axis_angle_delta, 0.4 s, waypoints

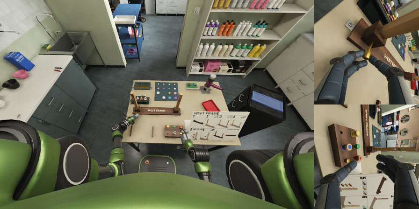R 313 -176 176, 84 20 -51, 51 4 86, 45, tips 0 -32 146, 12 30 146, -12 30 146. L 515 210 45, 70 -26 -66, 31 -72 62, 5, tips 0 13 145, 12 -14 147, -12 -4 143. Base. Camera 98 2 956, 51 2 -86, 4 -100 0

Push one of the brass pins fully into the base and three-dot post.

right position: 0.0 0.0 0.0; thumb: 0.0 0.1 0.0; index: 0.0 0.0 0.0; middle: 0.0 0.0 0.0
left position: 2.8 0.0 -0.1; gripper: 0.0; thumb: 0.0 -0.6 -0.2; index: 0.0 1.3 -0.5; middle: 0.0 0.0 0.0
